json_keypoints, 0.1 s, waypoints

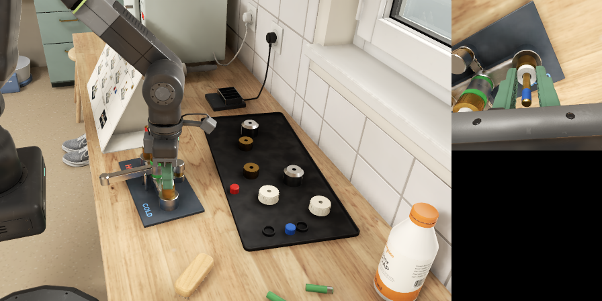R 443 -181 84, 0 0 -100, -29 -96 0, 22. Base. Camera 299 -918 670, 29 78 -56, 95 -32 4
{"arm": {"points": [442.6, -181.2, 204.3, 448.6, -161.1, 84.3, 436.5, -201.7, 84.4]}, "base": [0.0, 0.0, 0.000]}

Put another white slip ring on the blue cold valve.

{"arm": {"points": [442.9, -180.9, 204.6, 450.3, -153.0, 84.5, 434.2, -209.6, 84.8]}, "base": [0.1, 0.1, 0.000]}
